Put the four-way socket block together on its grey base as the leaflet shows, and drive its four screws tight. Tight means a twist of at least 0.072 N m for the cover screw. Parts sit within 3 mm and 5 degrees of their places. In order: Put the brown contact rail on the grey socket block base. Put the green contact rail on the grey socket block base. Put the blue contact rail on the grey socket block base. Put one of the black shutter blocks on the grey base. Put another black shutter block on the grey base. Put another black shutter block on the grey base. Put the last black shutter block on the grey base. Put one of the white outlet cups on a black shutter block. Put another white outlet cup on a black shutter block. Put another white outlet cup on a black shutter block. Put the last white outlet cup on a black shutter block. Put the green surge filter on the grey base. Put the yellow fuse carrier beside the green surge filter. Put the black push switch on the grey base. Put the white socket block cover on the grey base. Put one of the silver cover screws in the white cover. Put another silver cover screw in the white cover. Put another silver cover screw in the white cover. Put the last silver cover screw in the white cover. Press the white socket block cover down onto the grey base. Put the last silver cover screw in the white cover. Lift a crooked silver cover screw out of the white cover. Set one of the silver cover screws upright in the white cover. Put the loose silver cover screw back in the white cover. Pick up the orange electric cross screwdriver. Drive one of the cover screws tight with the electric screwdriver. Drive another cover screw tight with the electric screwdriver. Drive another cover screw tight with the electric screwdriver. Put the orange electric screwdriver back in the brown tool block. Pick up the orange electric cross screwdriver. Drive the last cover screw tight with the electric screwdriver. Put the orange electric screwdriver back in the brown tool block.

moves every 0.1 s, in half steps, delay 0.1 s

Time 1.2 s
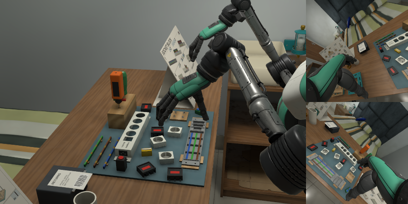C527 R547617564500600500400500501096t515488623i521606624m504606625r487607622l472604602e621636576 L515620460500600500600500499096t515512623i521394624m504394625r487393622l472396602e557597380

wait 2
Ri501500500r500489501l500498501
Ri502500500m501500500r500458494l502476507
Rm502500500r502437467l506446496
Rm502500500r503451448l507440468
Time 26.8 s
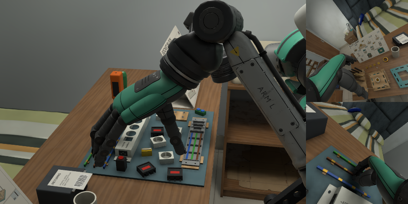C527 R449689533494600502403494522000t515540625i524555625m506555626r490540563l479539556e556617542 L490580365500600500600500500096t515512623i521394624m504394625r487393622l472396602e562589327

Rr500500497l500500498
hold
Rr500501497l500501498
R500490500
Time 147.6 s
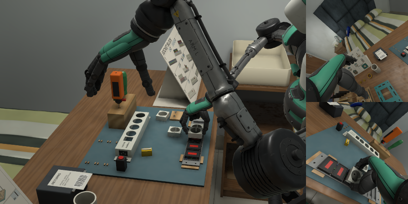C527 R534679538501600499403501524044t515516624i524575625m507575625r489543556l478542551e612605594 L480580420500600500598500479096t515512623i521394624m504394625r487393622l472396602e542590367

R502514499
hold
hold
hold
R500500500t502515498i499492499m499492498
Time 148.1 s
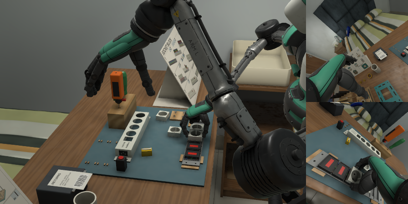C527 R534682538501600499403501523044t515516624i524575625m507575625r489543556l478542551e612606594 L480580420500600500598500479096t515512623i521394624m504394625r487393622l472396602e542590367

Rt500501500i500499500m500499500
Rt500499500i500501500m500501500
Rt500499500i500502500m500502500
Rt500499500i500502500m500502500
Rt500498500i500503500m500503500
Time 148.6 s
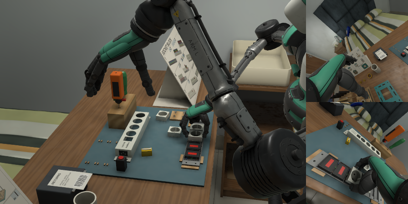C527 R534682538501600499403501523049t515513625i524578625m506578626r489543556l478542551e612607594 L480580420500600500598500479096t515512623i521394624m504394625r487393622l472396602e542590367

Rt500494500i500507500m500507500r500499502l501498502
Rt500496500i500505500m500505500r500498506l500499502
Rr500500505l501498505
Rr500500503l500499504
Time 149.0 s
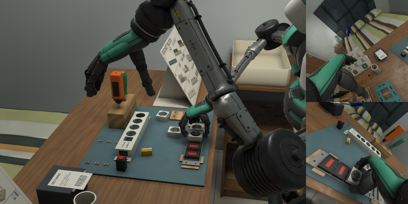C527 R534682538501600499403501523059t515509625i524583626m506583626r490541560l478541553e612607594 L480580420500600500598500479096t515512623i521394624m504394625r487393622l472396602e542590367

R500490500r500500502
R500476500r500500502l500500502e500484503
R492462506t500501500r500500502e504480505
R480450517r500500502l501500502
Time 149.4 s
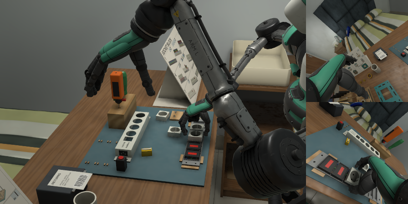C527 R534679538501600499403501524059t515509625i524583626m506583626r490541563l478539557e612605594 L480580421500600500598500479096t515512623i521394624m504394625r487393622l472396602e542590367

R461458535500502500500
R439478555500504500500r500499501
R429506564501504502500l500500501
R433528560501504502500r500499501
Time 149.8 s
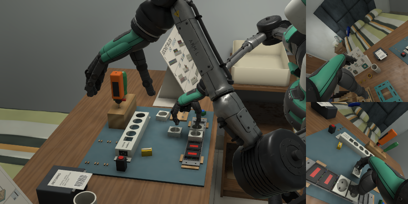C527 R525673547501600499403501525059t515510625i524583626m506583626r490541565l479539559e612602595 L480579420500600500598500479096t515512623i521394624m504394625r487393622l472396602e541590367

R452540542
R474540522
R491530508
hold
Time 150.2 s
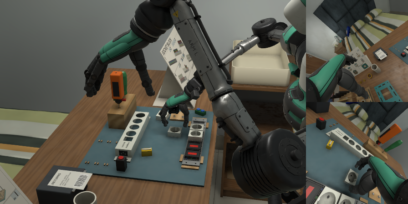C527 R516680554500600499404500526059t515510625i524583626m506583626r490540566l478539560e608605594 L480580421500600500598500479096t515512623i521394624m504394625r487393622l472396602e541590367

hold
R500500500
hold
R500502500
R500510500
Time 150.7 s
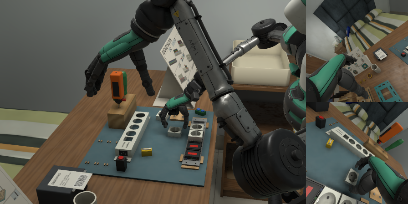C527 R516681555500600500404500526059t515510625i524583626m506583626r490540566l478539560e607605593 L480580420500600500598500479096t515512623i521394624m504394625r487393622l472396602e541590367

R500520500
R500528500
R500528500
hold
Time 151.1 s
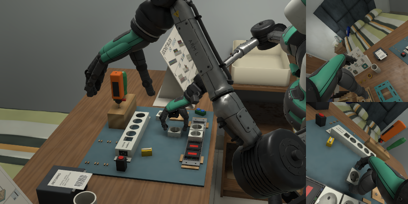C527 R516685555500600500404500526059t515510625i524583626m506583626r490540566l478539560e607607593 L480580420500600500598500479096t515512623i521394624m504394625r487393622l472396602e541590367

R501506502
hold
Rt500502500i499497500m500497500
Rt500504500i499495500m500495500
Rt500504500i500495500m500495500
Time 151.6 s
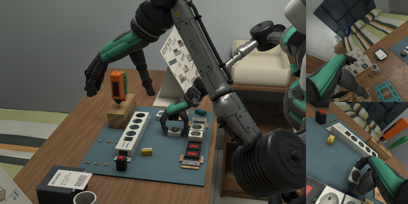C527 R516687555500600500404500526058t515510625i524583626m506583626r490540566l478539560e606607593 L480580420500600500598500479096t515512623i521394624m504394625r487393622l472396602e541590367

Rt500504500i500495500m500494500
Rt500504500i500495500m500494500
Rt500504500i500495500m500494500
Ri500498499m500498499
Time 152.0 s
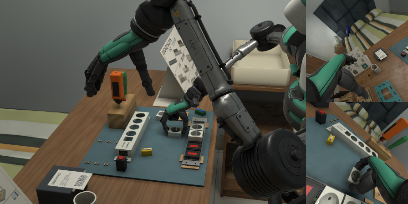C527 R516687555500600500404500526048t515514625i524577626m506576626r490540566l478539560e606607593 L480580420500600500598500479096t515512623i521394624m504394625r487393622l472396602e541590367

Rt501516498i499494499m500493498r500500498l501500498
Rt502527494i499489498m500489496r500500497
Rt502530493i499487498m499487496l501500497
Rt502530492i499484497m499484495r500500497
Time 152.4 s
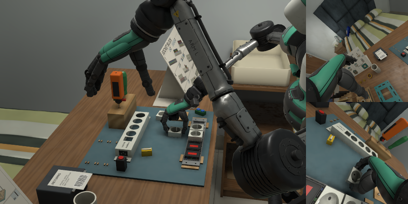C527 R516687555500600500404500526045t516516625i524576625m507575625r490540564l479539558e606607593 L480580420500600500598500479096t515512623i521394624m504394625r487393622l472396602e541590367

Rr500500497l501500498
Rr500500497l500500498
Rr500500497l500500498
hold
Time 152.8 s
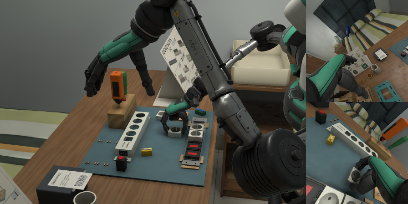C527 R516687555500600500404500526044t516516624i524575625m506575625r490540560l479539555e606607593 L480580420500600500598500479096t515512623i521394624m504394625r487393622l472396602e541590367

Rr500501497l500501498
R500492500
R500476500
R504456492r500501499l500501498e505482503
R512440480502498499500e507476505
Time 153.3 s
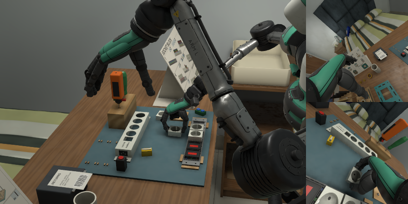C527 R516685555500600500404500526044t516516624i524575625m506575625r490541557l478540553e607607593 L480580421500600500598500479096t515512623i521394624m504394625r487393622l472396602e541590367

R526434456
R539438428500496500500t501529493r500501499
R550446410500496500500
R553458401500494500500
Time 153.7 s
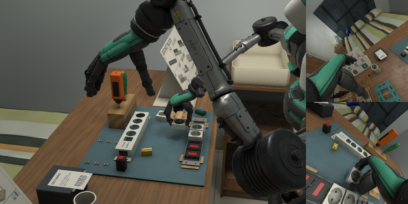C527 R520673546500600500403500525044t515516624i524575625m506575625r490542556l478541551e608603594 L480580421500600500598500479096t515512623i521394624m504394625r487393622l472396602e542590367

R548480411
R538510430499496498500
R524532457
R512540480
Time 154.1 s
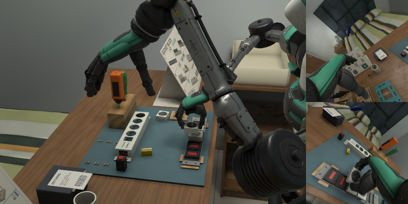C527 R530668529499600500402499522044t515516624i524575625m506575625r490542556l478541551e603605592 L480580420500600500598500479096t515512623i521394624m504394625r487393622l472396602e542590367

R503532495
R500516500
R500504500500498500500
hold
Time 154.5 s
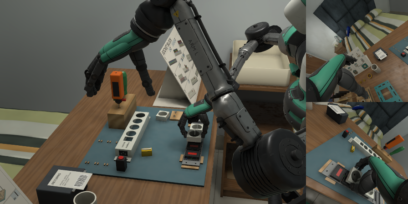C527 R531675526500600500402500522044t515516624i524575625m506575625r490542556l478541551e601608591 L480580421500600500598500478096t515512623i521394624m504394625r487393622l472396602e541590367

hold
R500502500500502500500
R500508500499504498500e493498498
R500520500499504498500e492502496
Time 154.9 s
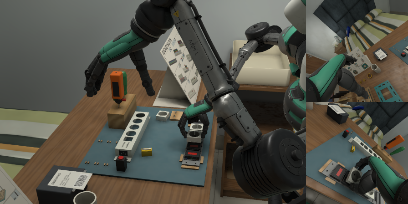C527 R531675526500600500402500522044t515516624i524575625m506575625r490542556l478541551e601608591 L480580420500600500598500478096t515512623i521394624m504394625r487393622l472396602e542590367

R499526498e491506495
R500530500
R500526500
hold
